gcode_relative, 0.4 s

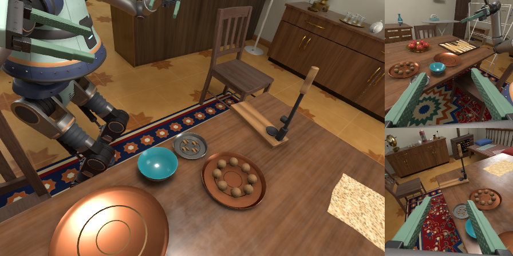R 327 -398 1158, 79 50 -35, 41 -86 -29, 63. L 404 64 1112, 2 -97 -23, -98 -6 17, 80. Camera 542 -806 1362, 5 73 -69, 99 7 15

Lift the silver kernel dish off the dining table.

T1 G91 G1 X22.0 Y25.8 Z-74.4 A-9.6 B-3.8 C11.3 S52.4
